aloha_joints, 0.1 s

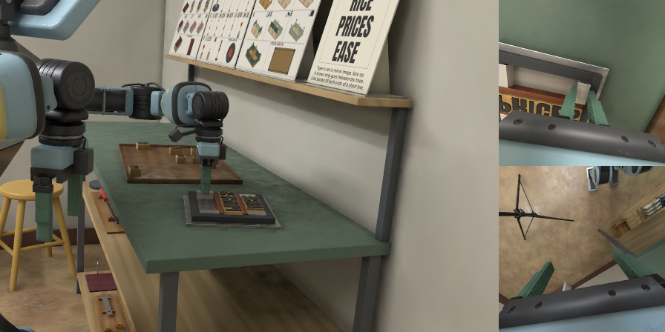R joints 141 71 -91 131 -75 98 -119, 380 -305 118, 0 0 -100, 0 100 0, 110. L joints 117 46 -79 99 87 -97 64, 540 244 40, 0 0 -100, -20 98 0, 21. Torso joints 319. Base. Camera 686 -1119 410, -3 98 -22, 100 5 8
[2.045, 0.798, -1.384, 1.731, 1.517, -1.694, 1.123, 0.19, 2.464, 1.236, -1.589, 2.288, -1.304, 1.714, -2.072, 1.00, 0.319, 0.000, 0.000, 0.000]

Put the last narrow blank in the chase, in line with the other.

[2.035, 0.801, -1.387, 1.732, 1.509, -1.686, 1.121, 0.00, 2.464, 1.236, -1.589, 2.288, -1.304, 1.714, -2.071, 1.00, 0.319, 0.000, 0.000, 0.000]
